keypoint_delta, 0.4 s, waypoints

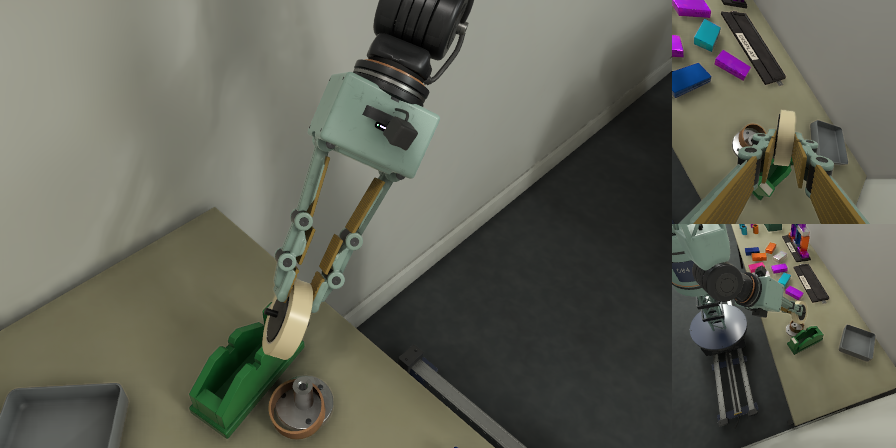R -42 537 430, -40 71 -58, -88 -47 4, 26. Camera 742, 0 71 70, 100 0 0

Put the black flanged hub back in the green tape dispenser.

R466476486522522528525543538
